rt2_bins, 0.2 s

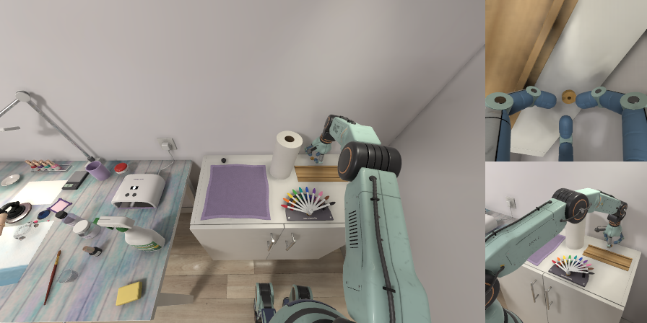R 681 -147 24, 14 1 -99, 99 8 14, 28, tips 0 -22 133, 19 11 132, -19 11 132. Base. Camera 51 215 697, 65 4 -76, 6 -100 0

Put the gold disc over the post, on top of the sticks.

0 128 128 128 128 128 128 204 128 128 128 128 128 128 128 128 128 128 128 128
